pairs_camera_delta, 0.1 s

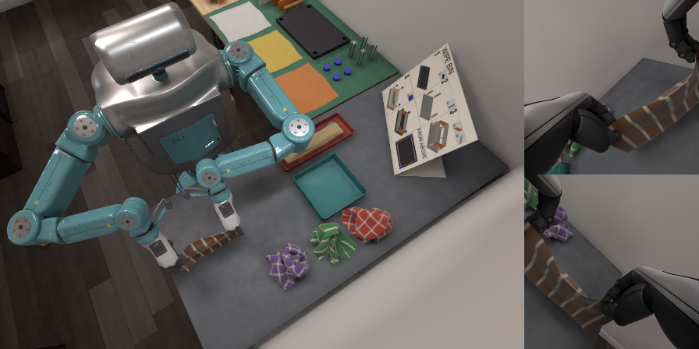R -262 262 880, 6 45 89, 52 75 -42, 0, tips 17 43 123, 23 57 125, 5 56 124. L -96 170 918, 6 45 89, -52 -75 41, 0, tips 16 -42 122, 21 -56 125, 5 -57 124. Base. Camera 1781, -5 -44 -90

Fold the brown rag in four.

R: position x=-5 y=-4 z=+13 rotation rx=+0.8 ry=-0.5 rz=+0.1 thumb thumb_x=+1 thumb_y=+20 thumb_z=-9 index index_x=-2 index_y=-17 index_z=-7 middle middle_x=-1 middle_y=-5 middle_z=-2 | L: position x=-4 y=-5 z=+13 rotation rx=+1.0 ry=-0.7 rz=+0.3 thumb thumb_x=+2 thumb_y=-18 thumb_z=-8 index index_x=-1 index_y=+14 index_z=-5 middle middle_x=+0 middle_y=+6 middle_z=-3 | base forward=+0 left=+0 turn_left=+0.0
